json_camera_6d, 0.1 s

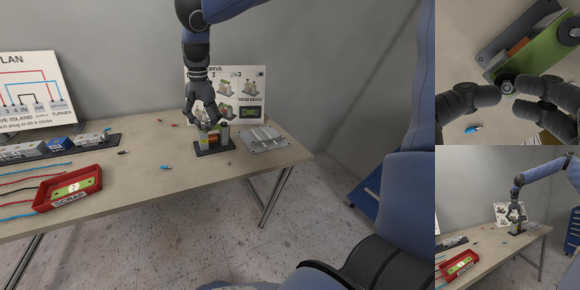R -61 -74 574, 0 76 65, 89 29 -34, 12, tips 0 -18 159, 15 17 160, -15 16 160. Base. Head -14 40. Camera 434, 0 -76 -65
{"arm": {"position": [-0.061, -0.074, 0.574], "rotation": [0.447, -0.577, 0.684, 0.895, 0.290, -0.340], "gripper": 0.012, "thumb": [0.000, -0.018, 0.159], "index": [0.015, 0.017, 0.160], "middle": [-0.015, 0.016, 0.160]}, "base": [0.000, 0.000, 0.000], "head": [-0.246, 0.697]}

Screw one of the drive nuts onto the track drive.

{"arm": {"position": [-0.058, -0.074, 0.573], "rotation": [0.036, -0.643, 0.765, 0.999, 0.025, -0.025], "gripper": 0.012, "thumb": [0.000, -0.018, 0.159], "index": [0.015, 0.016, 0.160], "middle": [-0.015, 0.016, 0.160]}, "base": [0.000, 0.000, 0.000], "head": [-0.245, 0.697]}
